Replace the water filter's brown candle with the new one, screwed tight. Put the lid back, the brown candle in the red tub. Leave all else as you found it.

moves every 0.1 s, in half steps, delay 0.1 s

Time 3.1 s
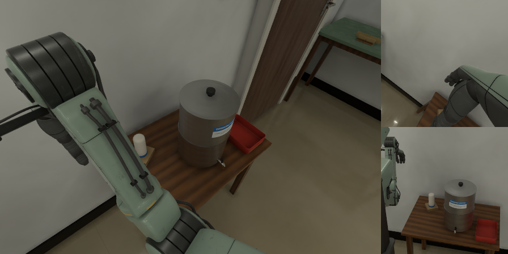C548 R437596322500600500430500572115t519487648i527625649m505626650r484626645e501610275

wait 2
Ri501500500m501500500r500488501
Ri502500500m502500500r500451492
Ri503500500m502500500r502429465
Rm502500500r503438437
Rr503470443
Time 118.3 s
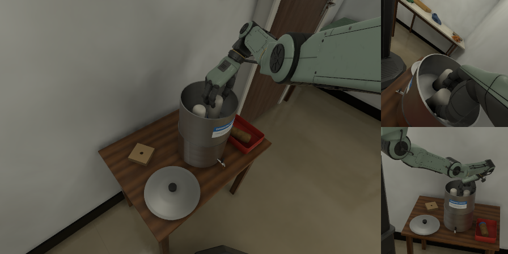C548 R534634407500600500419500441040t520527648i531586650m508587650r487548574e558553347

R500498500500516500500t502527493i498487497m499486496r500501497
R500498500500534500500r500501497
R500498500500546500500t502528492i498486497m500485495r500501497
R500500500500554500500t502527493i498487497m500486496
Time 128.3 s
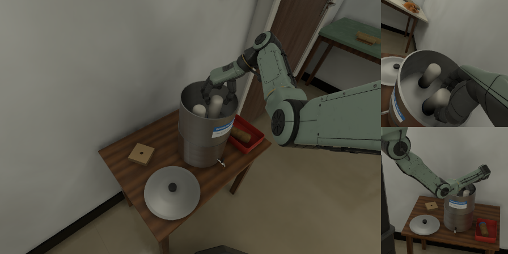C548 R534634408500600500400500502048t519523649i531590650m508591650r487549579e562576326

R501500497500492500500t500499499i499497499m500499499
R501500497500496500500t501515497i499491498m500493497r500500498
R502500499500508500500t503530492i498484496m499486495r500500496
R502498499500526500500t504539488i498480495m499482494
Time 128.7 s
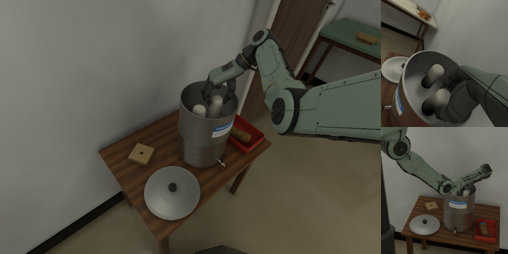C548 R534634407500600500400500491043t519525648i531587650m508587650r487549579e562574329

R502498499500538500500i498480495m499482494r500500496
R500498500500542500500t504538487i498478494m500481493r500500497
R500498500500542500500r500500497
R500498500500540500500r500501497
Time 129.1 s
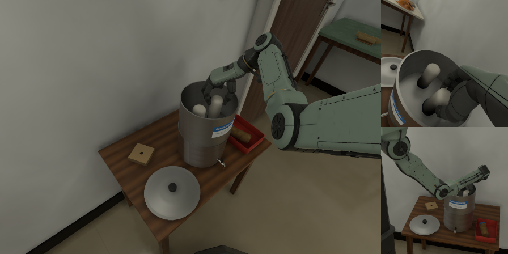C548 R534634407500600500401500516040t518527648i532586650m508586650r487549574e562580322

R500498500500540500500
R500498500500540500500t508538487m498480493r500501497
R501498502500540500500
R501498502502542499500t510538487i496480495r500501497
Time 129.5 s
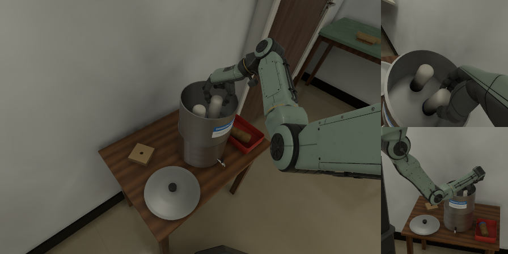C548 R534634407500600499411500545039t516527648i532585650m509587650r487550571e561585313

R501498502502542499500
R501498502500542500500
R503498503500542500500t513538487r500501499
R503498503502544499500t517538487
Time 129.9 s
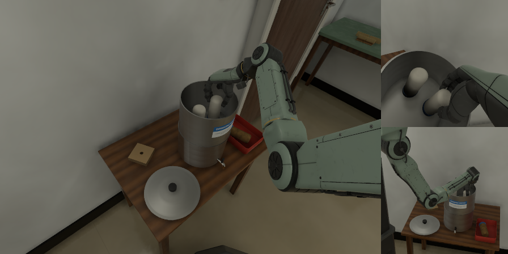C548 R534634407500600499428500569038t511528648i532584650m508587650r487551568e560589305

R504498505502534499500
R503500501500486500500t524538487m499479493
Rt527539487
hold
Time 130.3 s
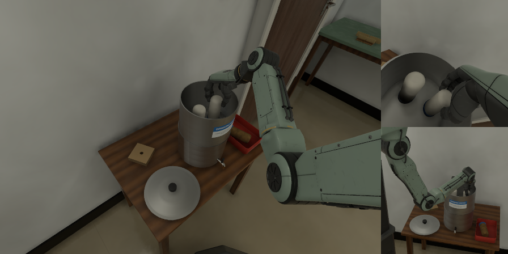C548 R533634407499600500436500576037t508528647i533582650m508587650r487551567e559591302

hold
Rt523539486i494481494
R500500500499504498500t514522495i497489497m499488496
R500500500501502497500t501502500i500499500m500499500
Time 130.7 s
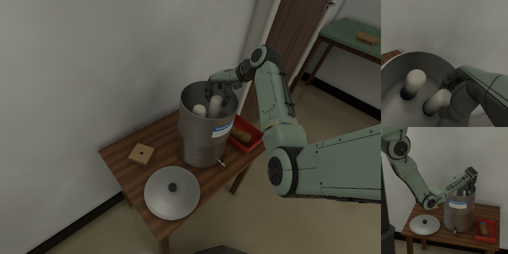C548 R534634407499600499432500574038t511528648i533583650m508587650r487551567e560590303

R500498500501500497500t500499500i500501500m500501500
R500498500501498497500i500501500
R500498500499498498500t501500500i499501500
R500498500500496500500t501500500i500501500m500501500
